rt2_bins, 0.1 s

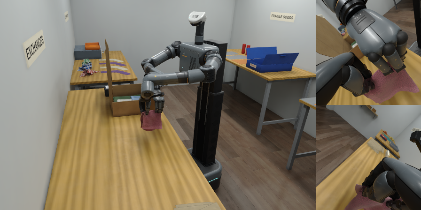R 498 218 188, 2 7 -100, 25 97 7, 2, tips 14 30 124, 24 48 124, 6 50 126, -13 50 122. L 585 196 189, -1 0 -100, 23 97 0, 2, tips 16 -34 124, 24 -52 125, 6 -54 126, -13 -48 121. Base. Camera 1207 1431 860, -45 -79 -41, -87 49 1

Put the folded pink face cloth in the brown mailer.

0 128 128 128 128 128 128 255 128 128 128 128 128 128 128 128 128 128 128 128 128 128 128 128 128 128 255 128 128 128 128 128 128 128 128 128 128 128 128 128 128 128
